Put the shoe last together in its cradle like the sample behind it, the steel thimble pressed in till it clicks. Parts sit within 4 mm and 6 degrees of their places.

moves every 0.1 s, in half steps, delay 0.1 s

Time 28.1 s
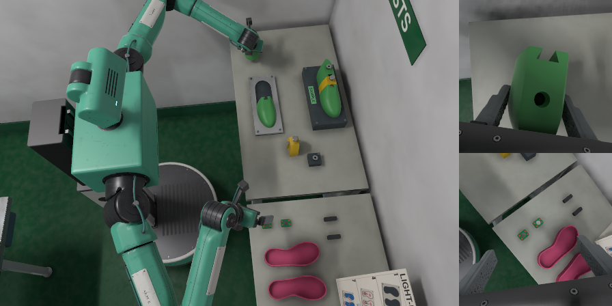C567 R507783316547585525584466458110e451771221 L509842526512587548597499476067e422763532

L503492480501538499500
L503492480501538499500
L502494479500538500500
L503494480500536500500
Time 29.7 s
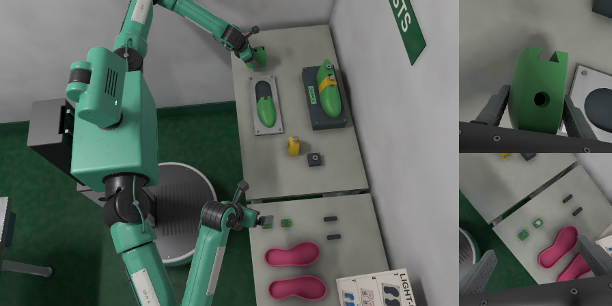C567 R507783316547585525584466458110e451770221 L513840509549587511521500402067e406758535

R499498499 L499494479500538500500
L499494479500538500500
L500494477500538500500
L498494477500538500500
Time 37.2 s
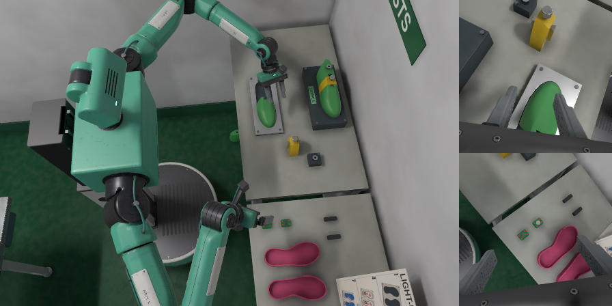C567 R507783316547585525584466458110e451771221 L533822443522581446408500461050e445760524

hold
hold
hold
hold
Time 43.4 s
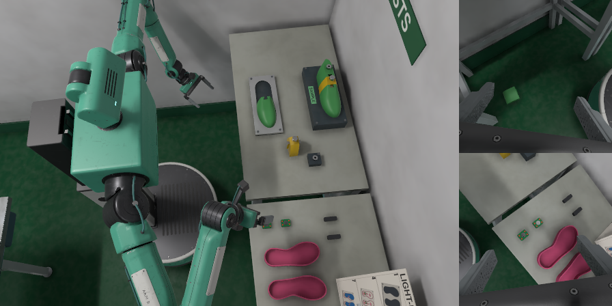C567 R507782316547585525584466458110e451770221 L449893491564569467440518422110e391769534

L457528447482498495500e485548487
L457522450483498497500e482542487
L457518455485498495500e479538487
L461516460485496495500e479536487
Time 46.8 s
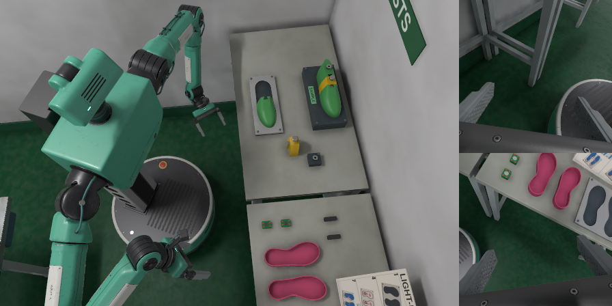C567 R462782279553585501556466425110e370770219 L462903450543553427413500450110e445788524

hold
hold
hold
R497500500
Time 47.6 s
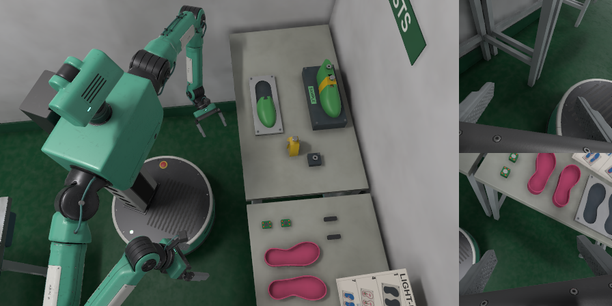C567 R461784279553585501556466424110e369771219 L463904450542553426413500450110e445789523

R499528499e500532500 L499530501e500530500
R497536500e500538500 L499536501e500538500
R497542500e500542500 L500542500e500544500
R499548501e500546500 L499548499e499548499
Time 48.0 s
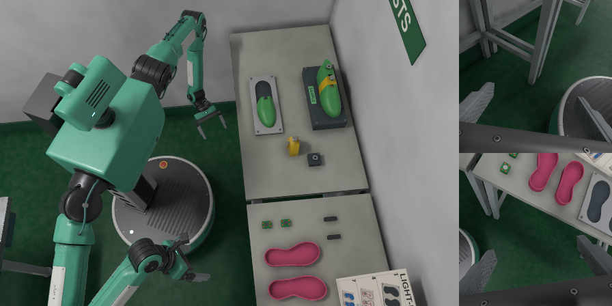C567 R461791278553585501556466424110e369778219 L462911450542553426413500450110e445796524

R499550501e496544501 L499550499e497550497
R497546500e497542500 L500544500e499546499
R497542500e500542500 L499542501e500542500
R497540500e503544500 L499540501e500542500
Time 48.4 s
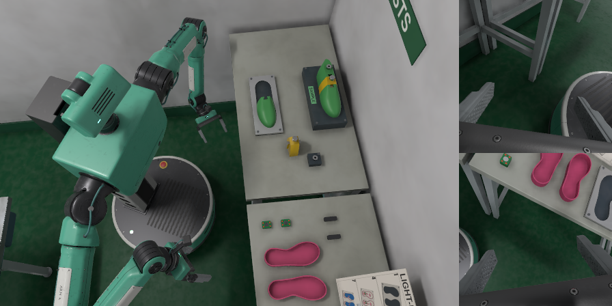C567 R461801278553585501556466424110e368787219 L463921450542553426413500450110e445806523

R499542501e500544500 L500544500e501544499
R497540500e500542500 L500540500e501542499
R497540500e500542500 L499540499e500542500
R497538500e503542500 L497538500e500540500
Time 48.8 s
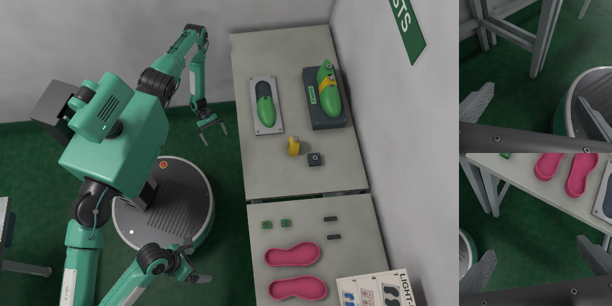C567 R461810278553585501556466424110e368796219 L463931450542553426413500450110e445815523

R499540501e501542499 L497542500e500542500
R500540500e503542500 L500540500e500540500
R499540499e500542500 L500538500e500540500
R497538500e500540500 L499538501e500538500
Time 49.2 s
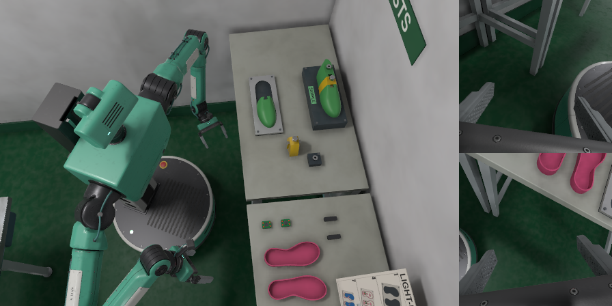C567 R461819278553585501556466424110e368805219 L462939450542553426413500450110e445824523

R497538500e500540500 L499538501e500540500
R499538501e503540500 L500538500e500540500
R499538501e501540499 L500538500e500540500
R497538500e500542500 L499540499e500542500
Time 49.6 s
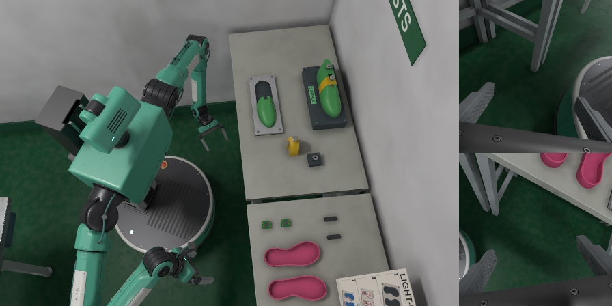C567 R461827278553585501556466424110e368814219 L462948450542553426413500450110e445833523

R497540500e500542500 L497540500e500542500
R499540499e503542500 L499540501e500540500
R500538500e503542500 L500538500e500540500
R499538501e500542500 L500538500e500540500
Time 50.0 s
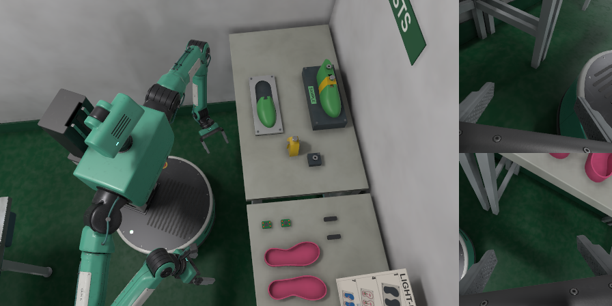C567 R461836278553585501556466424110e368822219 L462956450542553426413500450110e445841523

R497540500e500540500 L500540500e500540500
R497538500e500542500 L500540500e501540501
R499540501e500544500 L499542499e500542500
R500540500e500542500 L497540500e500542500
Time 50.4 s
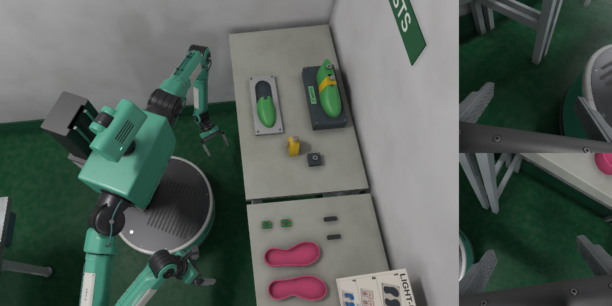C567 R461845278553585501556466424110e368831219 L463965450542553426413500450110e445850523

R499540499e500540500 L499538501e500540500
R497540500e500540500 L500538500e500540500
R497538500e500540500 L500538500e500540500
R499538501e500542500 L500540500e500540500
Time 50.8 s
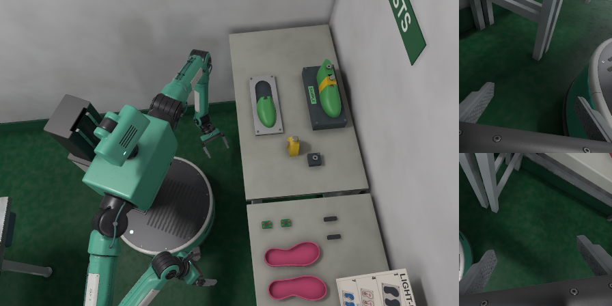C567 R461853278553585501556466424110e368840219 L462974450542553426413500450110e445859523

R500536500e503540500 L500536500e500538500
R499538501e501538499 L499536499e500538500
R497536500e500540500 L499538501e501538501
R497538500e500542500 L499540501e500542500
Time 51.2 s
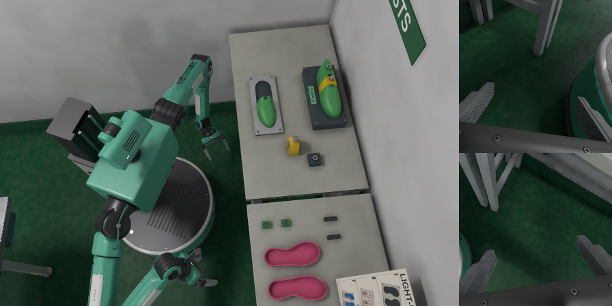C567 R461862278553585501556466424110e369848219 L462982450542553426413500450110e445867523

R499540499e500542500 L500540500e500542500
R500542500e500542500 L500540500e500542500
R499540501e500542500 L500540500e500542500
R499540501e500542500 L500540500e500542500
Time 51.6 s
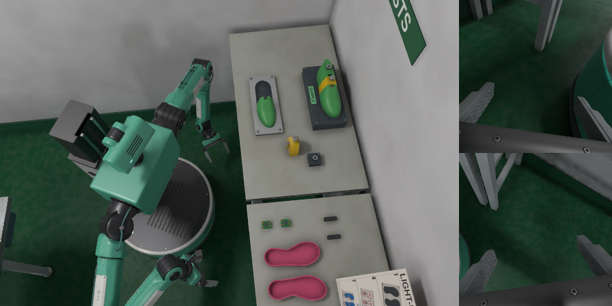C567 R461870278553585501556466424110e368857219 L462991450542553426413500450110e445876523

R497538500e500542500 L499540499e500540500
R499534499e503540500 L500536500e501536501
R500530500e506540500 L500530500e503532503
R500524500e507534499 L499522501e503524503
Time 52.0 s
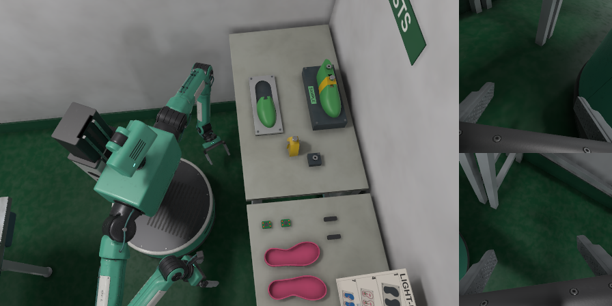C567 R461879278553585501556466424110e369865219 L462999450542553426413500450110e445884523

R497516500e503524500 L497516500e501518501
R497508500 L500508500e499510501
Le500504500
hold
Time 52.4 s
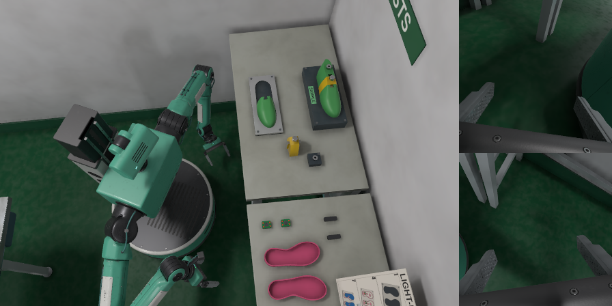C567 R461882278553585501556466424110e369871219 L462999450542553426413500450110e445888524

L500500500
hold
hold
R497502500 L500502500
R497510500e499508499 L500510500e500512500
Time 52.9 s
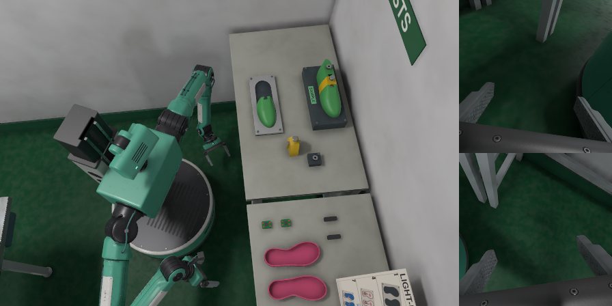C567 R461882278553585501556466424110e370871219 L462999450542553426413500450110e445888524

R500524500e500524500 L500524500e500524500
R500538500e500536500 L499538501e499538499
R500548500e494540500 L500548500e497548497
R497550500e494542500 L499548499e499550499
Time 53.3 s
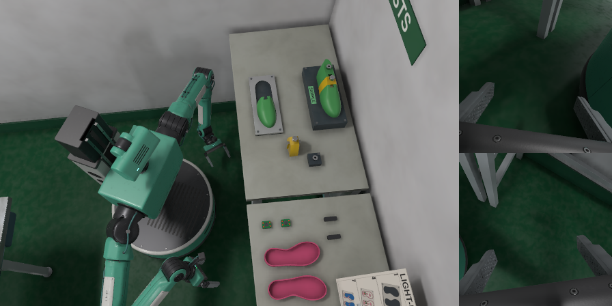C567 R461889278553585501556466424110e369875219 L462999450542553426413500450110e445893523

R497546500e499546501 L500546500e501548499
R499540501e501546501 L500542500e500544500
R500538500e503542500 L500540500e500540500
R500540500e500540500 L499540501e500542500
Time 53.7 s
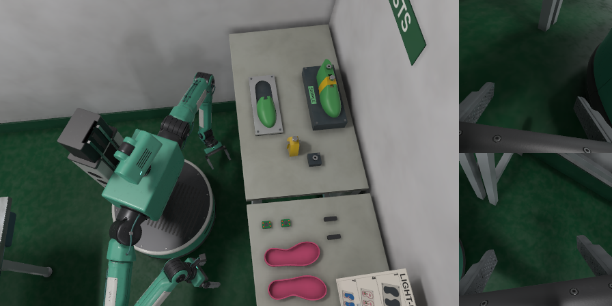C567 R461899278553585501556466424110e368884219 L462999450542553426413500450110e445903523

R499540501e500542500 L500538500e500540500
R499536501e500540500 L500536500e500538500
R499536499e500538500 L500536500e500538500
R499534499e501538499 L500534500e501536501
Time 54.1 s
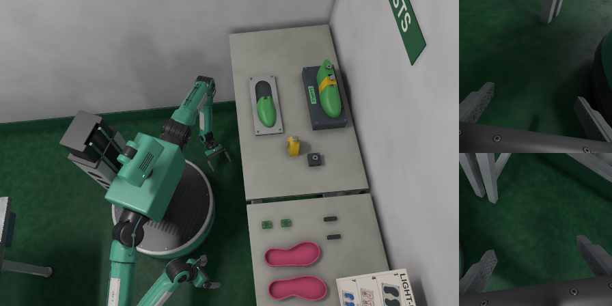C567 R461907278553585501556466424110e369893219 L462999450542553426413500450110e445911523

R499526501e507538499 L499526499e504530504
R499512501e507524499
L500502500
hold
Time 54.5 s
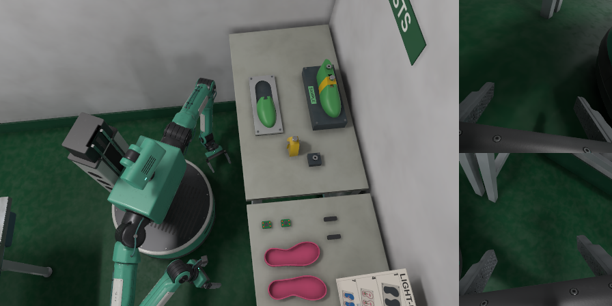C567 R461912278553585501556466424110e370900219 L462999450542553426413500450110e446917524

hold
hold
L507496519499492499500
L516492537499484499500
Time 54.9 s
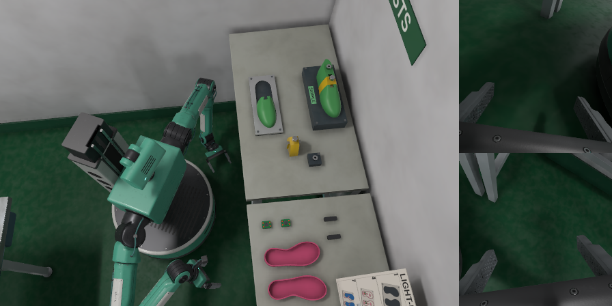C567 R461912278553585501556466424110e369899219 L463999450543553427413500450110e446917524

L524486557497476497500
L533484568496470496500
L535484577496466496500
L538484580496464496500
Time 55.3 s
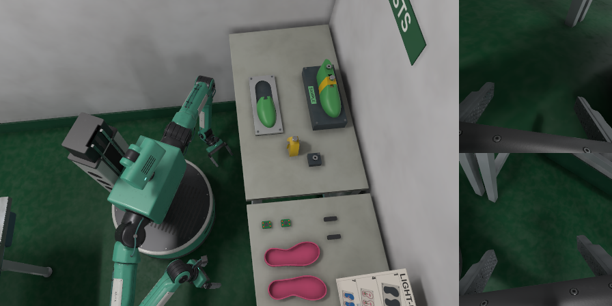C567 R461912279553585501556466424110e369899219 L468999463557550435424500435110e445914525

L537484578496464496500
L537484578497466494500
L538486580497466494500
L540488581497466494500
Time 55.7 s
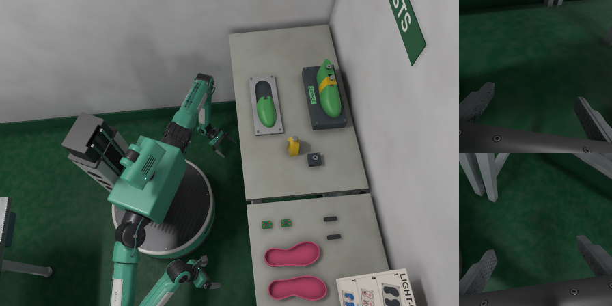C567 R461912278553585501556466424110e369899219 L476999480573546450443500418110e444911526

L541490580497464494500
L542490581499464493500
L542494581499464493500
L547498580500466494500
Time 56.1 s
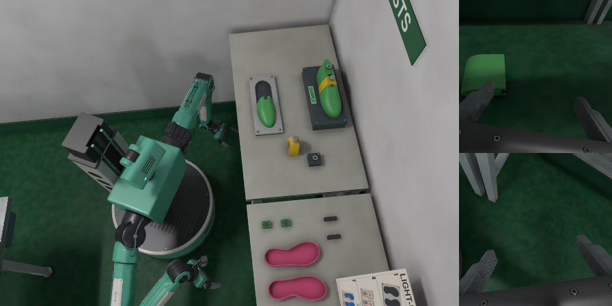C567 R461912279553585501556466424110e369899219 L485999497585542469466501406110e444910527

L551508576500466494500
L555516569500468494500
L549522548499478496500
L536524523500488497500
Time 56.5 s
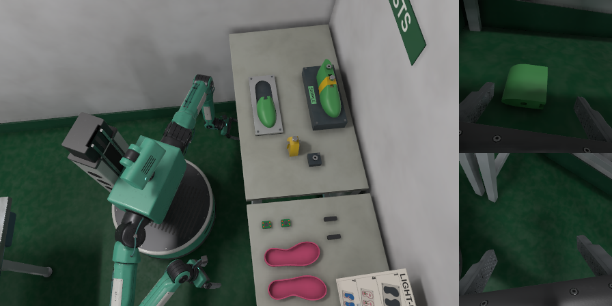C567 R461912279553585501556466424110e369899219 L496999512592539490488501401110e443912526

L518514507
L506504500
hold
hold
hold
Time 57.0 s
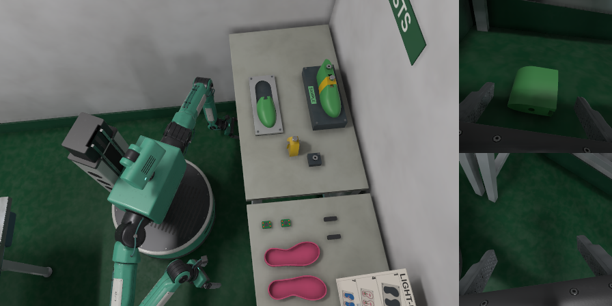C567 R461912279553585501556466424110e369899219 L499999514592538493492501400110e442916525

hold
L510516499499502501500
L526536498
L544556494497502503500
L557564493497502503500
